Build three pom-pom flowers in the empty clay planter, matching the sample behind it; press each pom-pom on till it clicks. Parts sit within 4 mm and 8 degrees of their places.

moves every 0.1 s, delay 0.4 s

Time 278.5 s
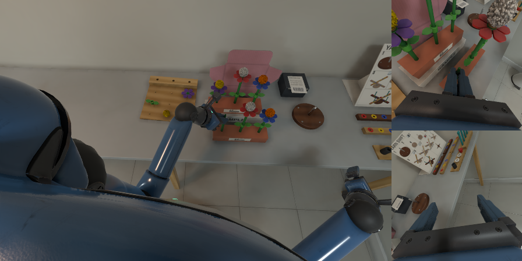C560 R643664291565557550540530413094e544653216 L531669358565567534546500411008e458654270

L500512500
L500511500501500500526
hold
L499502500500500500500
hold
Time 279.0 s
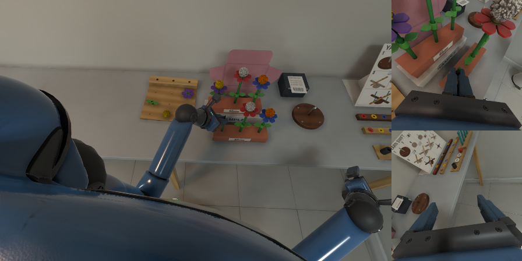C560 R643664291565557550540530413094e544653215 L531672358565568534546500411008e458654270

L500500500
hold
hold
hold
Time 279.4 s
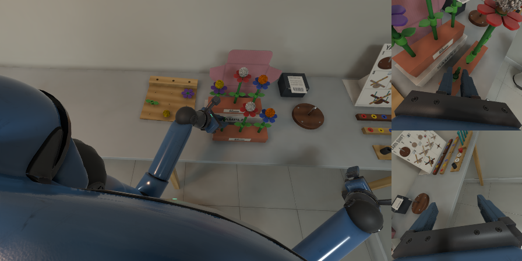C560 R643664291565557550540530413094e544653216 L531674358565567534546500411030e457654269

L490495494
L478489489500500500509
L465485487
L456485488500501500500
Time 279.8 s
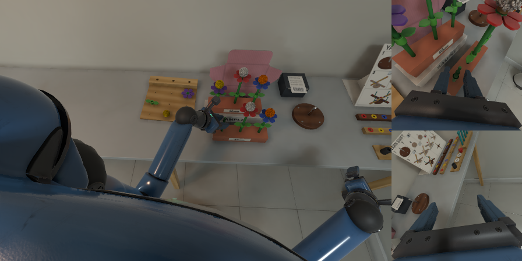C560 R643664291565557550540530413094e544653215 L531674358565567534546500411034e457654269

L452492500499503501500
L452500515499505502500
L454504525499506502500
L455507529499506502500
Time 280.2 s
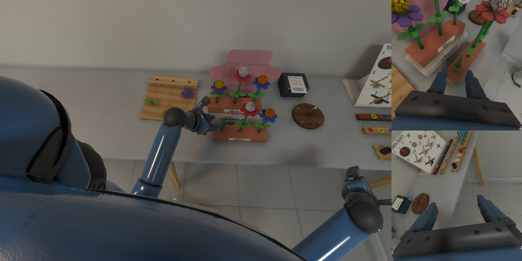C560 R643664291565557550540530413094e544653215 L519670353566567534546500411043e454654263

L454507529499506502500
L454507528499506502500
L454507527500506502500
L454506527500505502500
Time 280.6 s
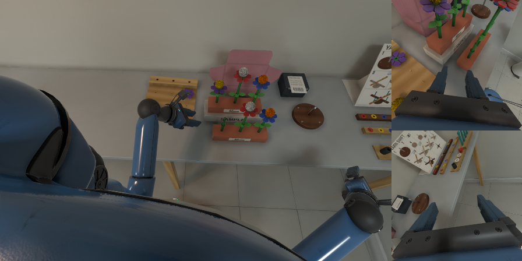C560 R643664291565557550540530413094e543653216 L498669360567569529540500408043e455654266

L455506528499505503500
L455507528499506503500
L454507528500506502500
L454506528500505502500
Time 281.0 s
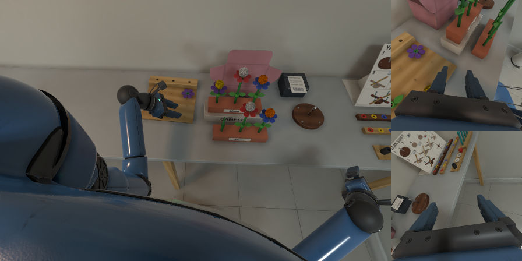C560 R643664291565557550540530413094e544653215 L480672371567570522532500405043e453653282

L455506527500505503500
L455507527500505503500
L456508527500505503500
L459510526500505502500
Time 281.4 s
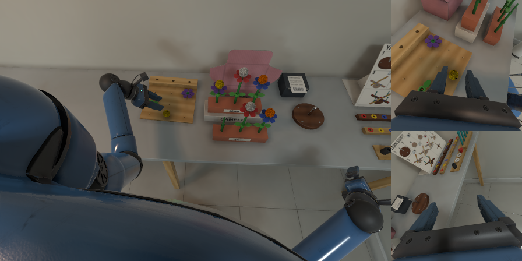C560 R643664291565557550540530413094e544653215 L458676384567572515522500402043e445647299

L468515522500504502500
L479519516500503502500
L491517508
L499512502
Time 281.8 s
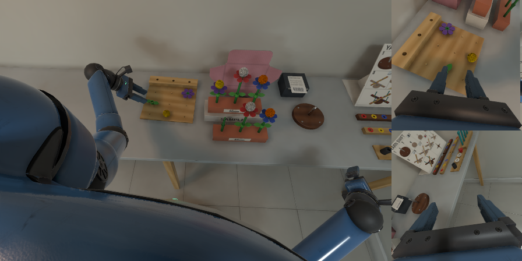C560 R643664291565557550540530413094e544653215 L440678395566574510515500401043e433636316

L502507500500500501500
L502503500
hold
L500501500
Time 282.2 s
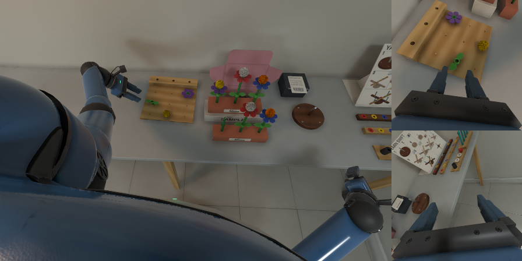C560 R643664291565557550540530413094e544653215 L430686402565575506510500400043e426622328

hold
hold
hold
L510502501
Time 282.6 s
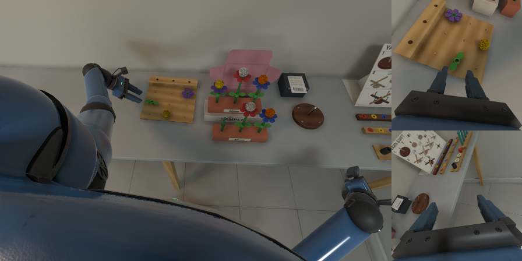C560 R643664291565557550540530413094e544653215 L431687402565576506510500400043e426622329

L521506502
L529509503
L530510503
L523514502
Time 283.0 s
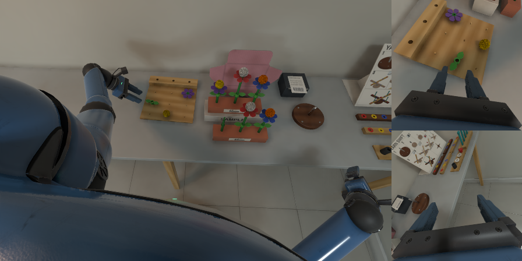C560 R643664291565557550540530413094e544653215 L431688402565576507510500400043e426622329

L513518501
L505515500
L500509500500500500496
L499505500
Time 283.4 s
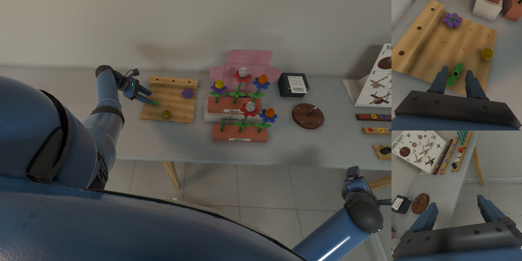C560 R643664291565558550539530413094e543653215 L443692404565576506510500400043e431625328

L500502500
hold
L500500500500500500496
hold
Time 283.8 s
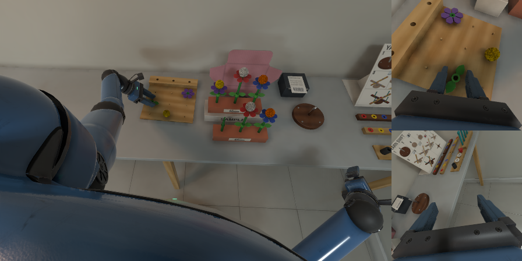C560 R643664291565557550540530413094e544653215 L445698404565576506510500400043e432623330

L500500500500500500496
hold
L500499500500500500496
hold
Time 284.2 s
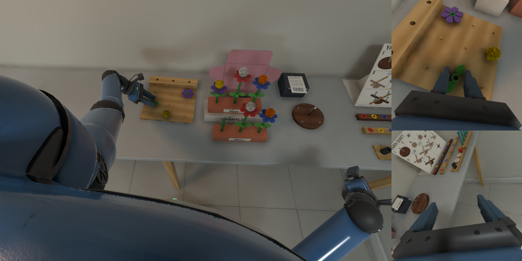C560 R643664291565557550540530413094e544653215 L445698404565576506510500400035e432622331

L500500500500500500496
hold
L500500500500500500496
hold
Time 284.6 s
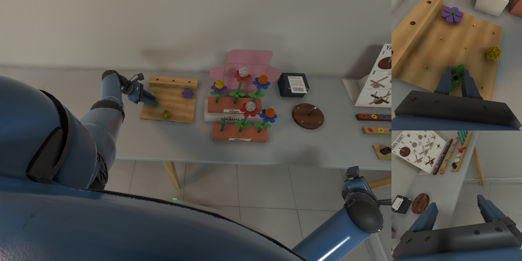C560 R643664291565557550540530413094e544653215 L445698404565576506510500400027e432622331

L500499500500500500496
hold
L500500500500500500496
hold
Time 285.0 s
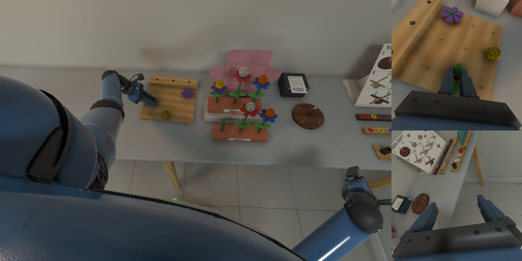C560 R643664291565557550540530413094e544653215 L445698404565576506510500400019e432622331

L500499500500500500505
hold
hold
L500490500
L500479499
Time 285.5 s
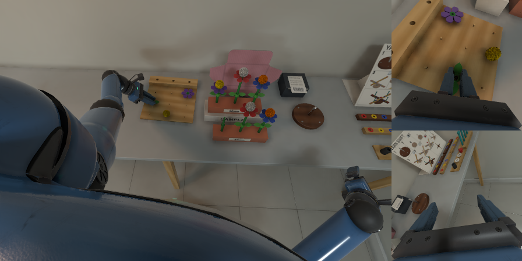C560 R643664291565557550540530413094e544653215 L445698404565576506510500400019e432622331

L504471497
L510467495
L523469489
L535473484
L543478481500501499500
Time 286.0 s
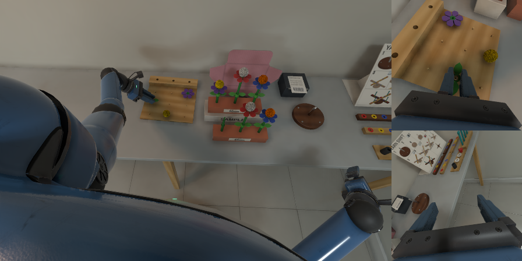C560 R643664291565557550540530413094e544653215 L445694404565576506510500400019e433625328

L546482480
L547484479
L547483478499501499500
L546483477
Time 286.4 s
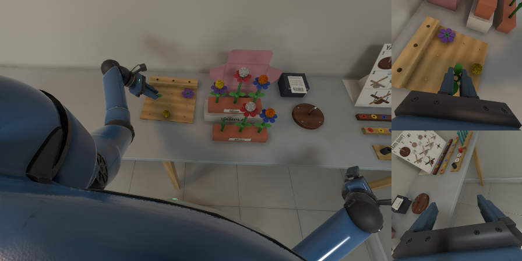C560 R643664291565557550539530413094e544653215 L454680400564576507510500400019e440635319

L545484476500502500500
L544484474
L542483471
L538483467500501499500
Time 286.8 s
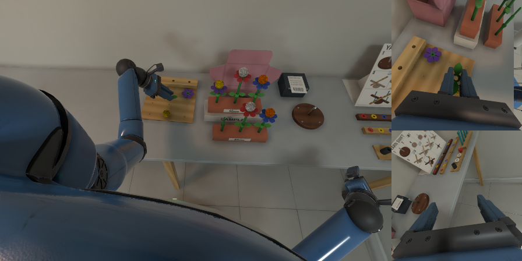C560 R643664291565557550539530413094e544653215 L475673391565576506509500400019e449643310

L534484463
L530485460
L528487460499501499500
L527492469
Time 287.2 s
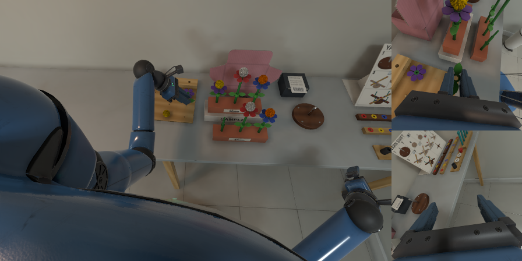C560 R643664291565557550539530413094e544653215 L494665379564576505507500400019e456647301

L524496480500501500500
L518499491500501500500
L511501498
L506501500
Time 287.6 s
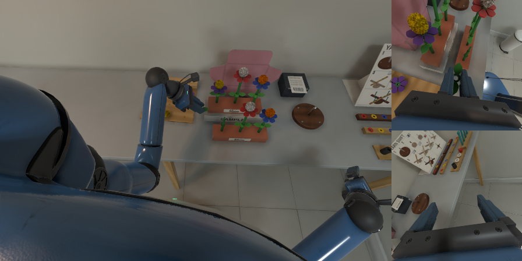C560 R643664291565557550539530413094e544653215 L507659364565576505507501400019e459651290

L503500500
hold
hold
L510500501
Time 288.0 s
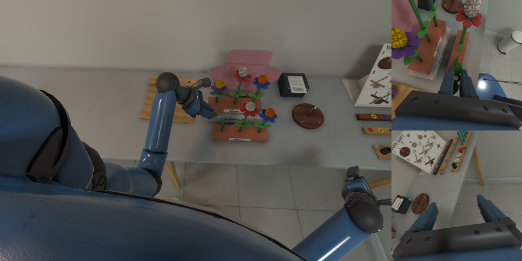C560 R643664291565557550539530413094e543653215 L516658357565576503505500400019e461652287

L521501502
L528502502
L531502501
L524504501
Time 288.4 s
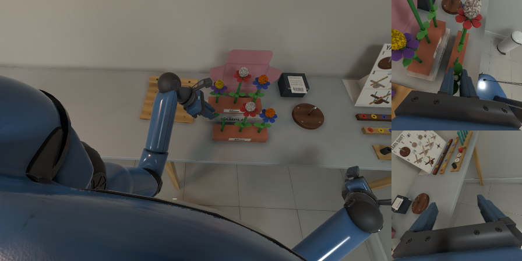C560 R643664291565557550540530413094e544653216 L517658357565576504505500400019e461652287

L515507501
L506511500
L501513499
L499514500
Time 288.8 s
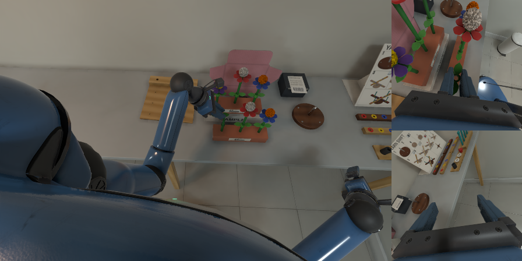C560 R643664291565557550539530413094e544653215 L529659357565576503505500400019e465651289

L500515500
L500520500
L500524499
L500521499
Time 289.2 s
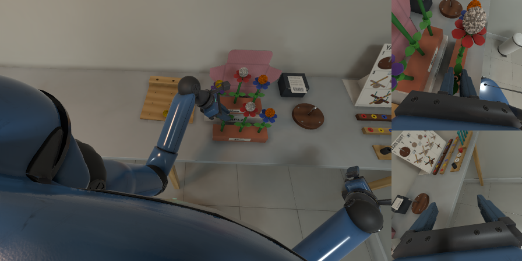C560 R643664291565557550539530413094e543653215 L533663358565576503505500400019e465651288

L500514500
L500507500
hold
hold
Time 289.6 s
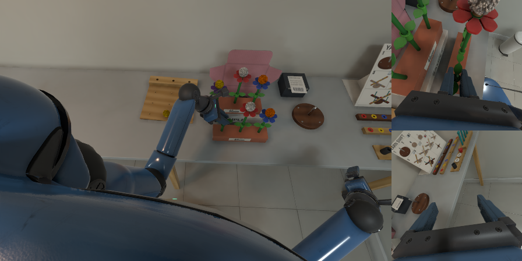C560 R643664291565557550539530413094e543653215 L533672358565576503505500400019e464652286

hold
L499500500500500500516
hold
hold
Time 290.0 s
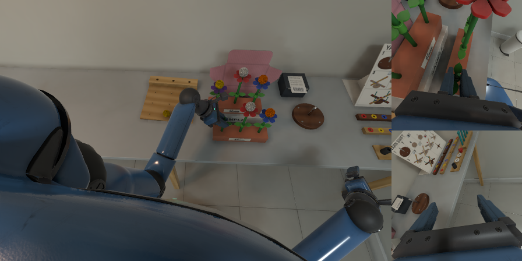C560 R643664291565557550540530413094e544653215 L533676358565576503505500400019e464652285

hold
hold
hold
hold
hold
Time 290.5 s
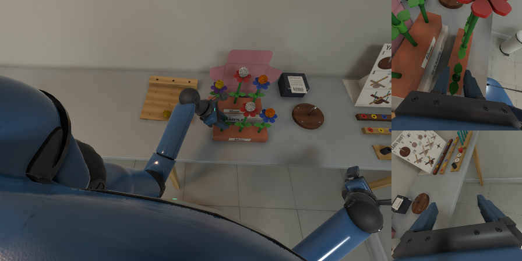C560 R643664291565557550540530413094e544653215 L533676358565576503505500400035e464652285

L489494499
L476489499500500500540
L463486502500499500540
L455485508500498499540
L457492522500496499540
L463500536500494499529
L468505544500492498500
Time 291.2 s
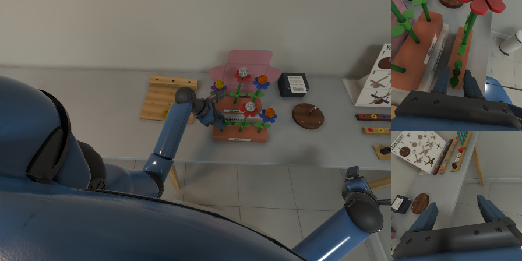C560 R643664291565558550540530413094e543653215 L527674357565576504505500400035e462652283

L471508547500491498500
L472508547500491498500
L471507546501491498500
L471507546501491499500
